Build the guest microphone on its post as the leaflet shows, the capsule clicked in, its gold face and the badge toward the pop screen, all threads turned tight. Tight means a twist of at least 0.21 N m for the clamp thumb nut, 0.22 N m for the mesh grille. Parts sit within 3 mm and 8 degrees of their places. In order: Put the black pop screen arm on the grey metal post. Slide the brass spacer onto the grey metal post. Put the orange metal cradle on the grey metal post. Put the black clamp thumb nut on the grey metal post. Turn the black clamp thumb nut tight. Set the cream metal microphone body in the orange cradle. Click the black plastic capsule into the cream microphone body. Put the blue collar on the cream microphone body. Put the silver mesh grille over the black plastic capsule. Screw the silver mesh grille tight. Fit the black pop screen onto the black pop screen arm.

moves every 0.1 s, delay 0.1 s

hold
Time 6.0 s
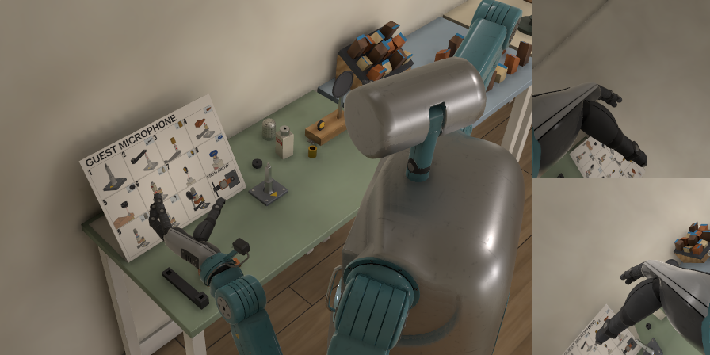C543 R562751591400497497497499600096t515488623i524605624m506606625e621688572 L461724474503488599600502497096t515512623i524395624m506394625e514782384

hold
Ri501500500
Ri502500500m501500500
Rm502500500
Rm502500500
hold
Ri501500500
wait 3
Li501500500
Li502500500m501500500
Lm502500500
hold
hold
Li501500500
hold
hold
R499501500
R496504500500499499500
R490509500501497498500
R483514499501495497500
R476520498501494496500e498518507
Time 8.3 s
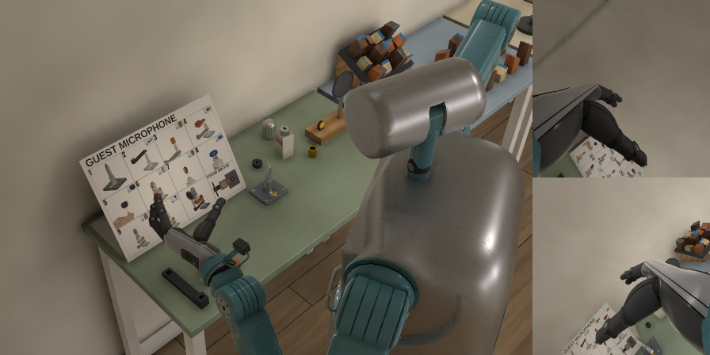C543 R560753591400498495495499600096t515488623i524605624m506606625e621689573 L461724474503488599600502497096t515512623i524395624m506394625e514782384

R468525497503492495500e498524508
R461528495504490494500
R453530493506488493500
R444530490508486492500
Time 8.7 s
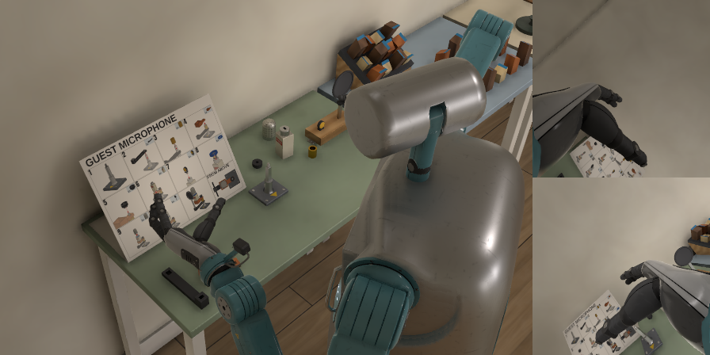C543 R547763589401505484483496599096t515488623i524605624m506606625e619699577 L461724474503488599600502497096t515512623i524395624m506394625e514782384

R436529487510485492500
R429526484512484492500
R423521481514483493500
R417515478516483494500
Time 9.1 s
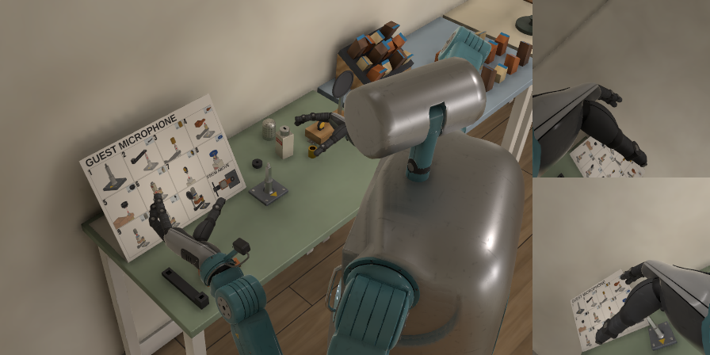C543 R521776583409519464461485591096t515488623i524605624m506606625e610714583 L461724474503488599600502497096t515512623i524395624m506394625e514782384

R413507475519482494500e455534507
R410498471521482495500
R409489467523482496500
R412484463525483496500
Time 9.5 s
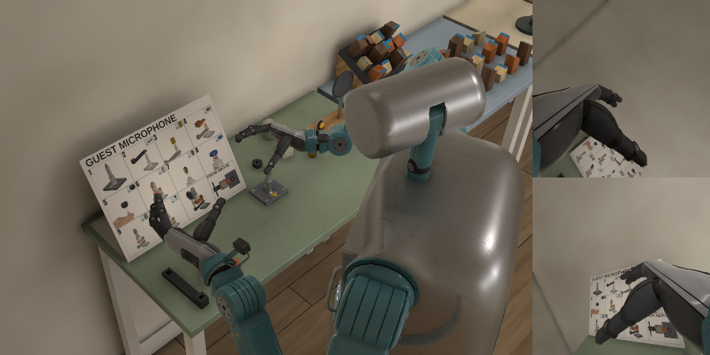C543 R485781573422537449438467571096t515488623i524605624m506606625e592729586 L461724474503488599600502497096t515512623i524395624m506394625e514782384

R419480462527483495500e439514492
R429480462528482494500e441510488
R441484464528482493500e445506485
R453489468528483492500e449502483
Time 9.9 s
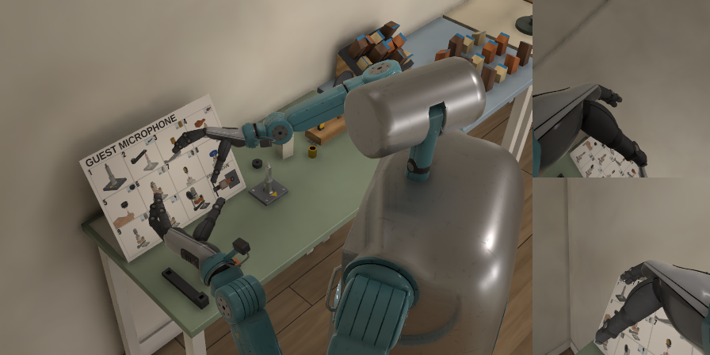C543 R451774557440561449420452537096t515488623i524605624m506606625e566735583 L461724474503488599600502497096t515512623i524395624m506394625e514782384

R464493472527482491500e455499481
R474496475526482490500e459498479
R482498476524482490500e463498479
R489499477522482491500e467497479
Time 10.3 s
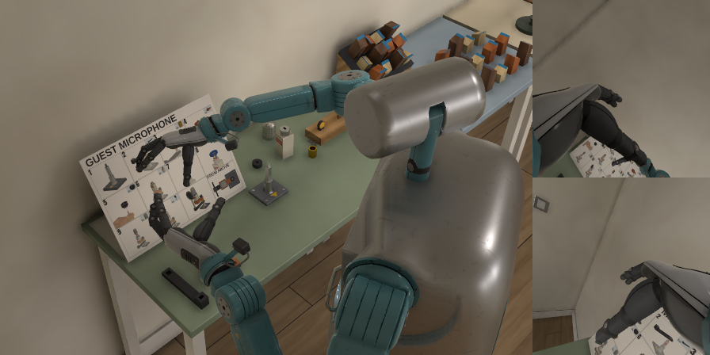C543 R436772544461585465410457495096t515488623i524605624m506606625e546736575 L461724474503488599600502497096t515512623i524395624m506394625e514782384

R494499479519481491500e470496479
R498497480517482491500e472495479
R502496481514482491500e476495480
R504495482512483492500e479494481
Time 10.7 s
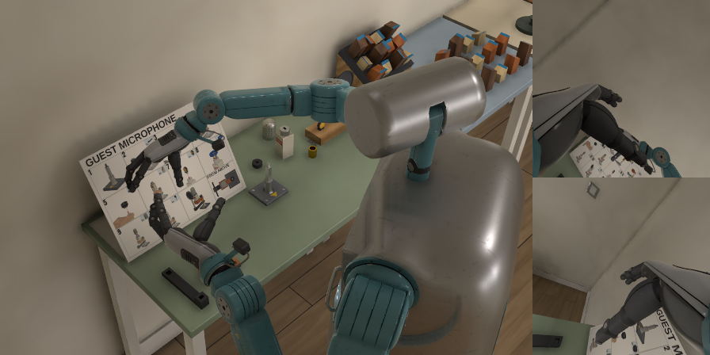C543 R433772536481597483411476460096t515488623i524605624m506606625e533734566 L461724474503488599600502497096t515512623i524395624m506394625e514782384

R506496484510484492500e482494483
R506496486508486493500e485495484
R506496488506488495500e488496487
R505497490505490496500e491496490
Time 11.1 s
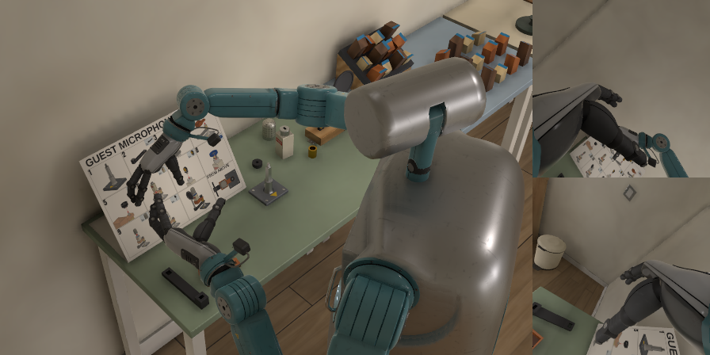C543 R436770530495600495422493438096t515488623i524605624m506606625e525732559 L461724474503488599600502497096t515512623i524395624m506394625e514782384

R504498493503493497500e493497492
R503498496502496497500e496499494
Re498498498
hold
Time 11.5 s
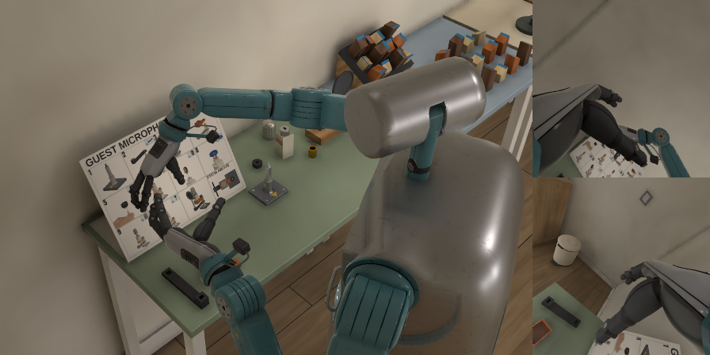C543 R438769527500600500429500429096t515488623i524605624m506606625e522731556 L461724474503488599600502497096t515512623i524395624m506394625e514782383

hold
hold
R500511500t500503501i500493501m500496500 L499504501495500500500t500497501i500507501m500504500
R500522500t500509501i500487501m500491500 L499508503490501500500t500491501i500513501m500509500
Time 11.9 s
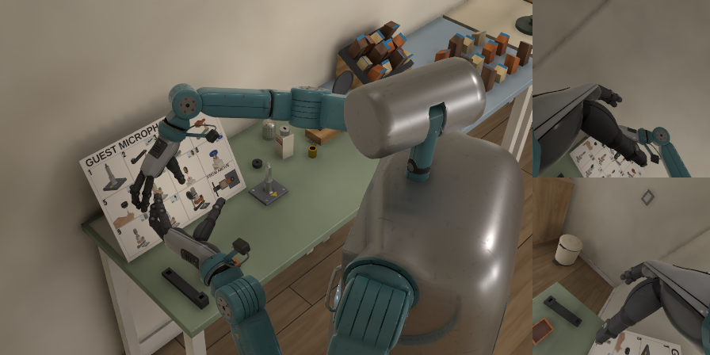C543 R438769527500600500429500429096t515488623i524605624m506606625e522731556 L461724474503488599600502497096t515512623i524395624m506394625e514782384

R500533499t500511501i500486501m500488500 L498512506486501499500t500489501i500514501m500512500
R500539500499500501500t500512500i500488500m500488500 L497514507483501499500t500488500i500512500m500512500
R500541500t500511500i500489500m500488500 L497516507481501499500t500489500i500511500m500512500
R499538500t500512500i500489500m500488500 L497517508481502499500t500488500i500511500m500512500
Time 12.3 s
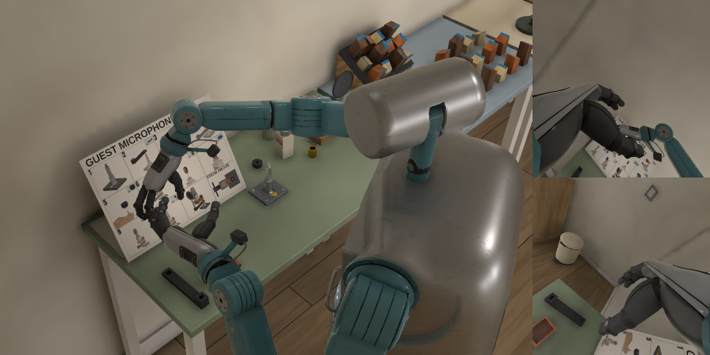C543 R438781526500600500429500429078t515499624i524590626m506595625e523737554 L460729476504507600600501496078t515501624i524410626m506406625e507779382

R499529499t500514500i500489500m500488500 L497516508481502498500t500486500i500511500m500512500
R500520499t500512500i500495500m500489500 L496516507480501498500t500488500i500505500m500511500
R500509500t500504500i500496500m500495500 L497516508480501499500t500496500i500504500m500505500
Rt500503500m500496500 L497516509480502499500t500497500m500504500
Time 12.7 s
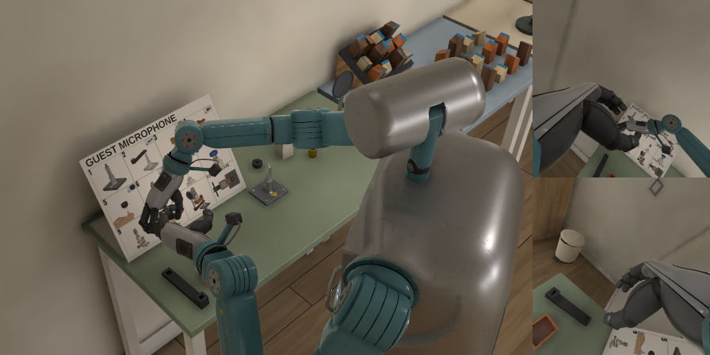C543 R438794526500600499429499429050t515514624i524578626m506580625e523742551 L459737479507534594600497494050t515486624i524422626m506420625e495774384

R500500500i500497500 L497516509481502499500i500503500
Rt501511499i499493499m500494499 L497517509481502499500t501489499i499507499m500506499
Rt500501500i500499500m500499500 L497517509481502499500t500499500i500501500m500501500
Ri500502500 L497516509481502498500i500498500
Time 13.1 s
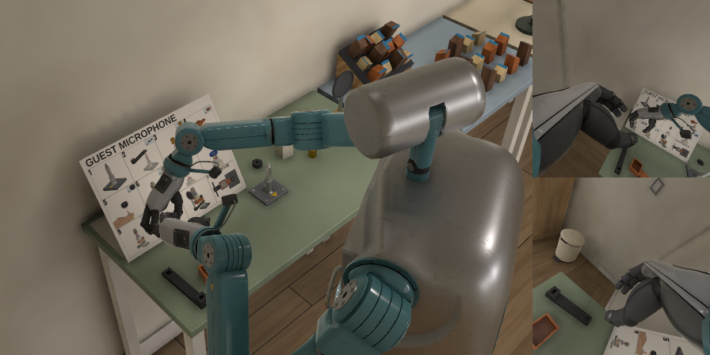C543 R438795526500600499429499429042t515518624i524574625m506576625e523742551 L458746482509559580600494493042t515482624i524426625m506425625e486768390

L497517509480502498500
L497517509480501498500
L497517510482501499500
L497515509483501499500
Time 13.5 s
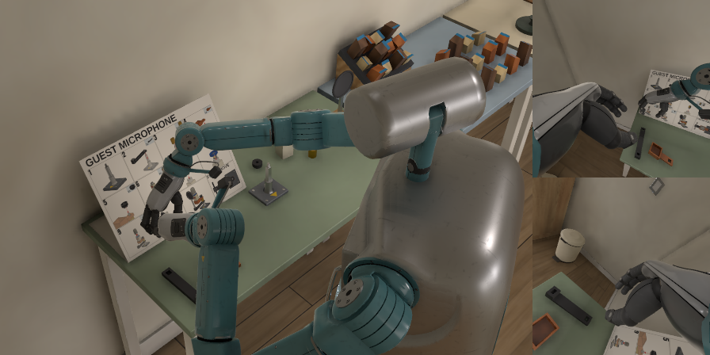C543 R438795526500600499429499429043t515518624i524576625m506576625e523742551 L457754485513579560599490493043t515482624i524424625m506425625e478761399

L498512507486501499500
L499508505491501499500
hold
L500501500499501500500
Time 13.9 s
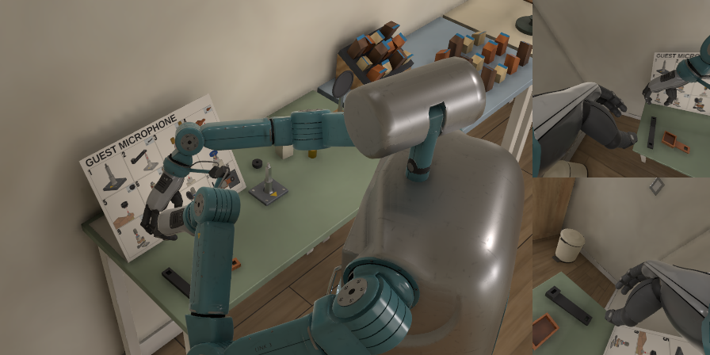C543 R438795526500600499429499429043t515517624i524576625m506576625e523742551 L456759488515589543599487493043t515483624i524424625m506425625e475757407

hold
hold
hold
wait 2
R500502500 L500502500
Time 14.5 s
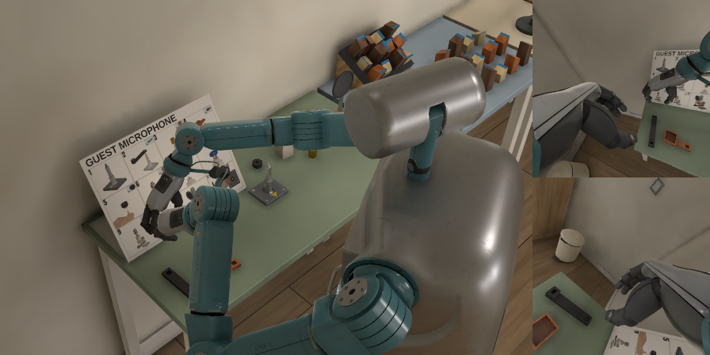C543 R438795526500600499429499429043t515517624i524576625m506576625e523742551 L456760488515590542599487493043t515483624i524424625m506425625e475757407

R500507500e499510498 L500507501e502509503
R500514500e499521497 L500514501e504520507
R500521500e499528498 L499521500e505529509
R500525501e499530498 L499525500e506532508
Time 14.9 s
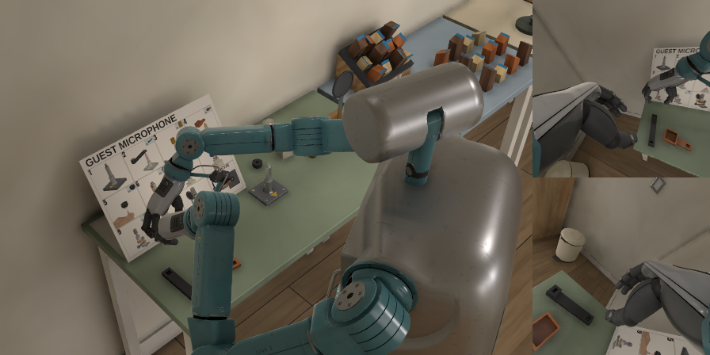C543 R438799526500600499429499429043t515517624i524576625m506576625e523747550 L456764488515590542599487493043t515483624i524424625m506425625e476761408

R500525500e499529498 L500525500500500500500e505530507
R500522500e499526499 L500522500e503527506
R500519500e499524501 L500519500e501524506
R500519500500500499500e499524502 L500520500e501524506
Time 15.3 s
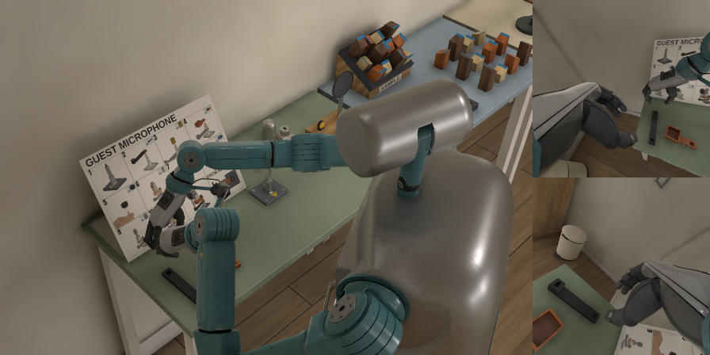C543 R438809526500600499429499429043t515517624i524576625m506576625e523759549 L455774488515590542599487493043t515483624i524424625m506425625e478774410

R500521500e498526502 L500521500e501526506
R500521500e499528502 L500521500e500527507
R500522500e500529503 L500521500e501527508
R500522500e500528503 L500521500e501527508
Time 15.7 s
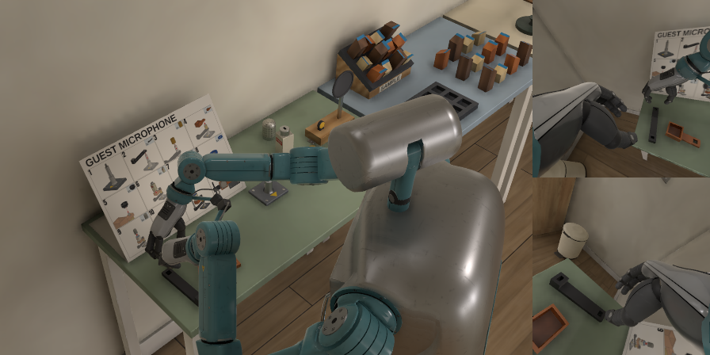C543 R438818526501600499429500429043t515517624i524576625m506576625e523770550 L455783488515590542599487493043t515483624i524424625m506425625e479785412

R500522500e500528503 L500522500e501527508
R500521500e500529503 L500521500e501527508
R500521500e500529502 L500521500e497524505
R500517500e499528503 L501518500e491519501
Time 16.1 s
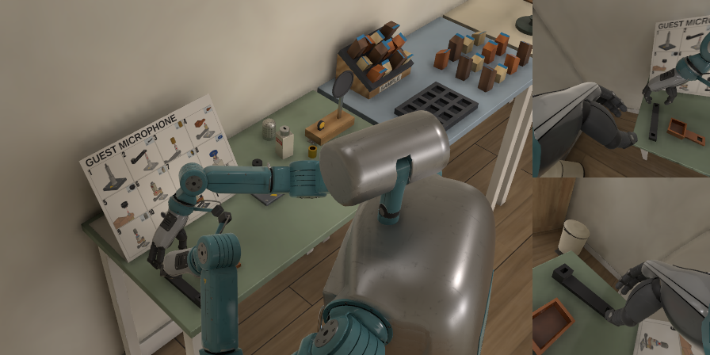C543 R438827526500600499429500429043t515517624i524576625m506576625e523782551 L455792488515590542599487493043t515483624i524424625m506425625e479797415

R500512500500500501500e499525504 L501512500e486513501
Re500515502 L500505500e490506501
R500500500 Le496500500
hold
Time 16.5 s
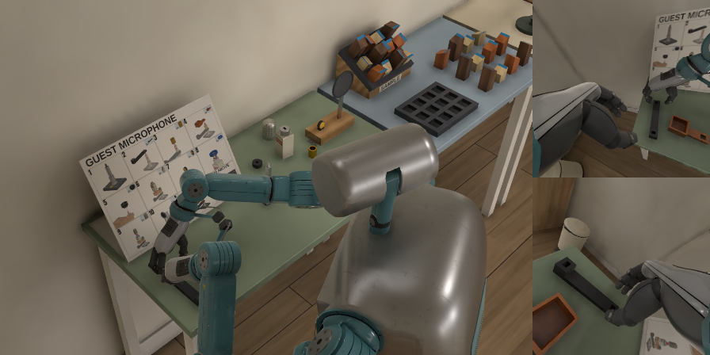C543 R437831527500600499429499429043t515517624i524576625m506576625e523792553 L455796488515590542599487493043t515483624i524424625m506425625e475803416

hold
hold
L500501500
R500504500
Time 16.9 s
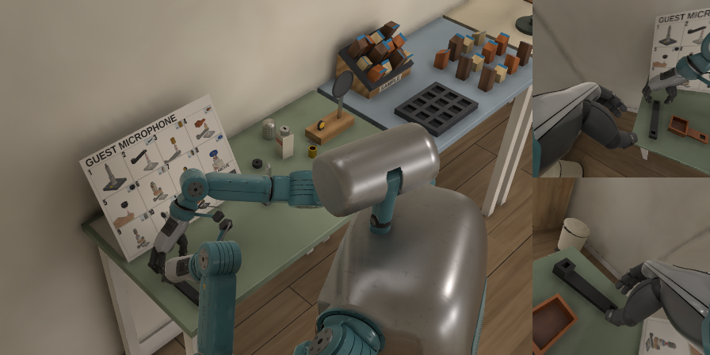C543 R437831526500600499429499429043t515517624i524576625m506576625e523792553 L456796488515590542599487493043t515483624i524424625m506425625e475803416

R499511500
R497517501
R497520501501500500500
R498520501
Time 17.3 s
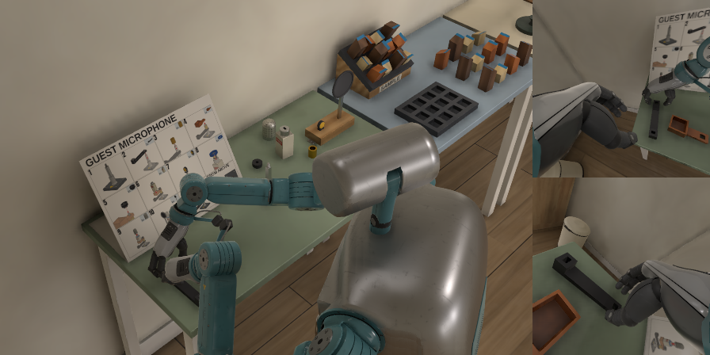C543 R437836527500600499429499429043t515517624i524576625m506576625e522793551 L456796488515590542599487493043t515483624i524424625m506425625e475803416

R499518501
R499513500
hold
R501502500
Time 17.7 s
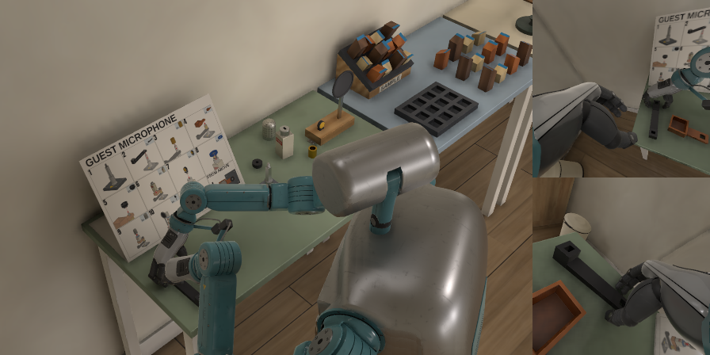C543 R436842527500600500429500429044t515517624i524576625m506576625e522794549 L456796488515590542599487493043t515483624i524424625m506425625e475803416

Rt500502500i500498500m500498500
Rt500508500i500493500m500493500
Rt500512500i500488500m500488500
Rt500512500i500488500m500488500
Rt500511500i500494500m500495500
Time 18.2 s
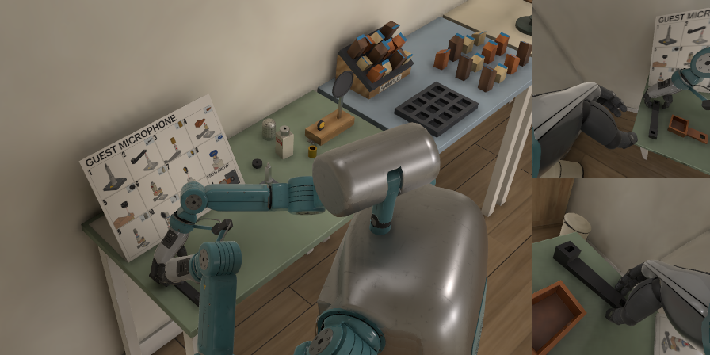C543 R436842527500600500429500429033t515521625i524570626m506569625e522794549 L456796488515590542599487493043t515483624i524424625m506425625e475803416

Rt500505500i500495500m500496500
Rt501508498i500496499m500497499
Rt501517494i499492497m500492496
Rt502527490i498488495m500488494
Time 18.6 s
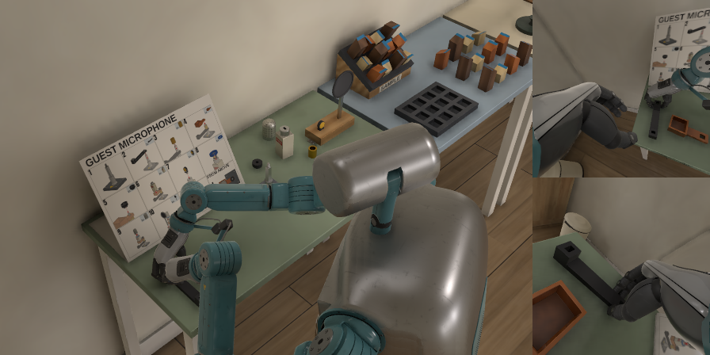C543 R436842527500600500429500429022t515526625i524563626m506563626e522794549 L456796488515590542599487493043t515483624i524424625m506425625e475803415

hold
Rt502527491i498488496m499488495
hold
hold
Rt503526491
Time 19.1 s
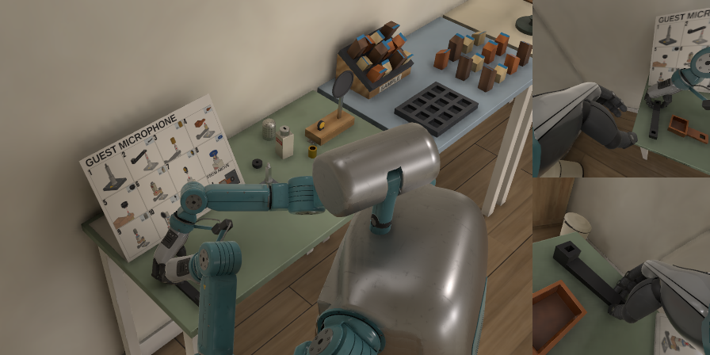C543 R436842527500600500429500429020t515527624i524563625m506562625e522794549 L456796488515590542599487493043t515483624i524424625m506425625e475803415

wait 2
R500492499 L496497495499503502500e492494490
R503480499499499500500 L492494489498508505500e485487478
R511467498500497500500 L488491483497512508500e482483467
R520459497500494500500 L486490480497515509500e484481462
